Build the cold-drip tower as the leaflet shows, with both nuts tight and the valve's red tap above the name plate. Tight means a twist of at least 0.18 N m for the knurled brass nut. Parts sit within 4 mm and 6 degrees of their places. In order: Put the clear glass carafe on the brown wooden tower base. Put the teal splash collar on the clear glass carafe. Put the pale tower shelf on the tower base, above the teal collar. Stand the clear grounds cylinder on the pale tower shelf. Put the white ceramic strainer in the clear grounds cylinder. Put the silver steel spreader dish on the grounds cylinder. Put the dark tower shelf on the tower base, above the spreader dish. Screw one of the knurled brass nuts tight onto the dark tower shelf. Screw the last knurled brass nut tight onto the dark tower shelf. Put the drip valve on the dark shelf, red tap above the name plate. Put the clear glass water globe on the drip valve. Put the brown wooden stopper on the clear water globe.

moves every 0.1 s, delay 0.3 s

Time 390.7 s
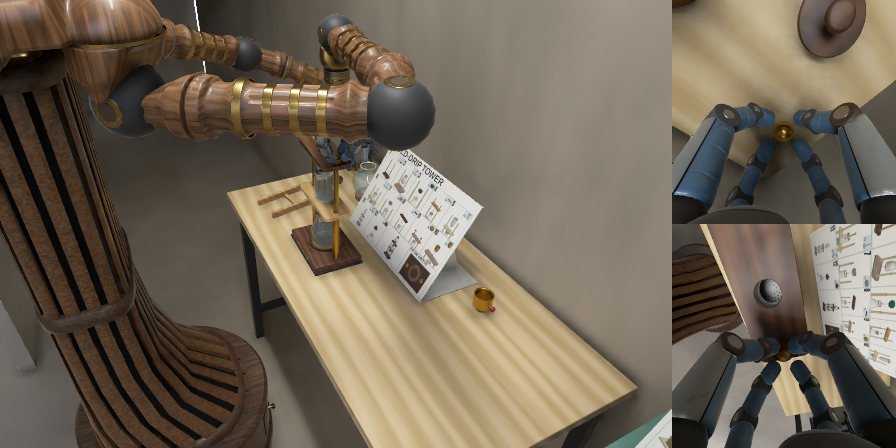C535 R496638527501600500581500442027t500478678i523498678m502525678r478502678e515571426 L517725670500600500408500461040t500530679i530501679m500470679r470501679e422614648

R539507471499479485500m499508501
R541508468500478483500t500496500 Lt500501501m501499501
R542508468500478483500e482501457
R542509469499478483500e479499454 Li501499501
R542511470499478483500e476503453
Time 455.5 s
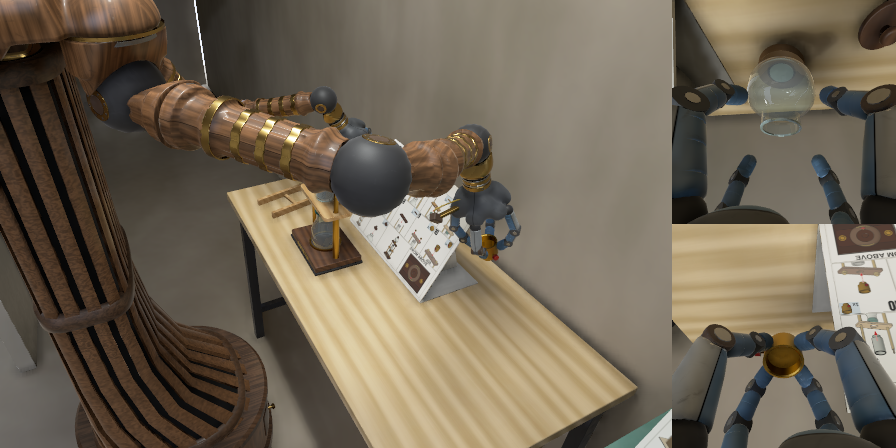C535 R583673483534594509543476587043t500468678i531500678m500531678r468500678e502579394 L523695620551584518421538547123t500571679i572500679m500428679r428500679e387656633

R465468523508507501500
R463471525507505503500e504495506
R463473526506505504500e507494510
R462475527506505504500e508495511
R460477528506505503500e509499513
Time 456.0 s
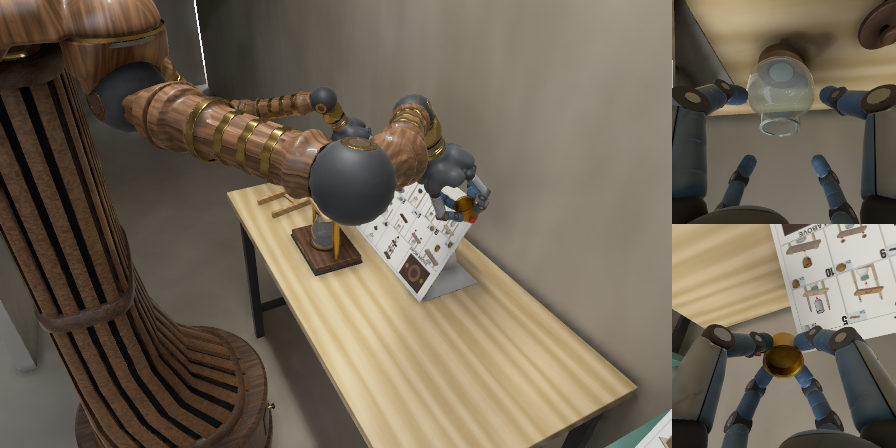C535 R567653493552584514554455571043t500468678i531500678m500531678r468500678e497576386 L523695620551584518421538547123t500571679i572500679m500428679r428500679e387656633

R459478527506505503500e510499515
R460480527506505504500i478501489e512498519
R461483527504512508500e519498531
R461484528502519512500e524497545 Le503498500
R460485529501522513500e525496552 Le503499500
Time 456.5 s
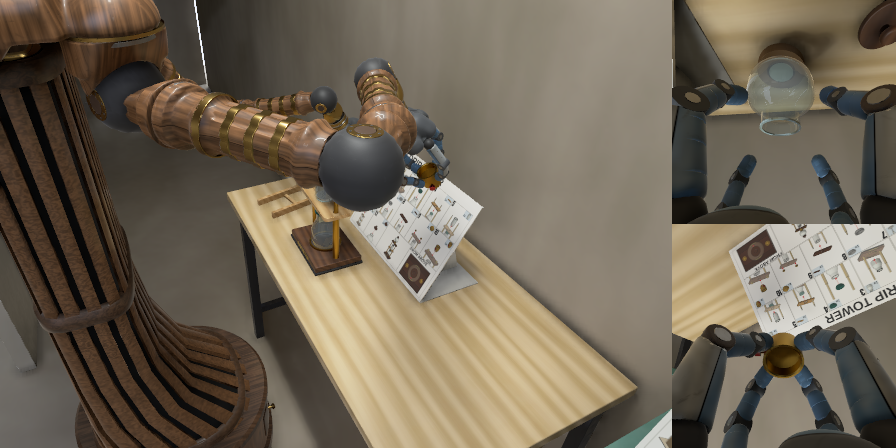C535 R547639508550585519563450559043t500468678i531500678m500531678r468500678e501573391 L523695620551584518421538547123t500571679i572500679m500428679r428500679e387656633

R459487529501524514500e522497554 Le502500500
R458488529501524514500e519499554 Le502500499
R457488529501523514500e516496553 Le502500499
R456489528501523514500e511481548
R456489528501523514500e508481545
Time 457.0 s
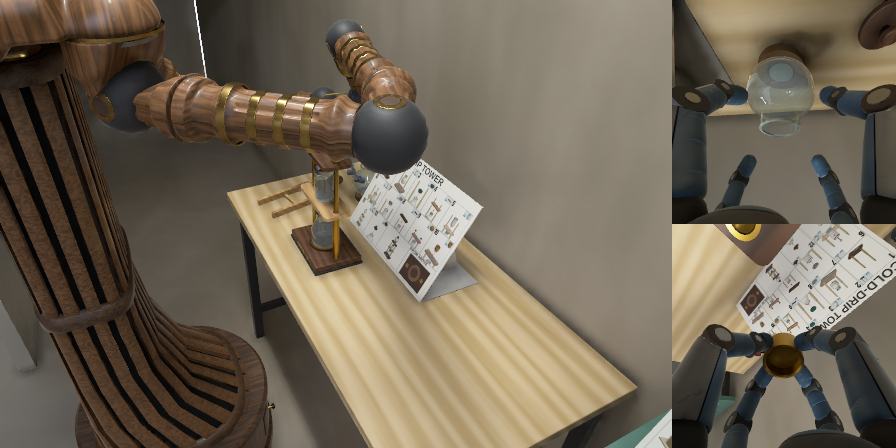C535 R525631522537592510587462530043t500468678i531500678m500531678r468500678e511572412 L523695620551584518420538547123t500571679i572500679m500428679r428500679e387656633

R456489528501523514500e506493544
R457490528501523514500e505503540
R463492524501521513500
R470495518501517511500
R481501511501510507500
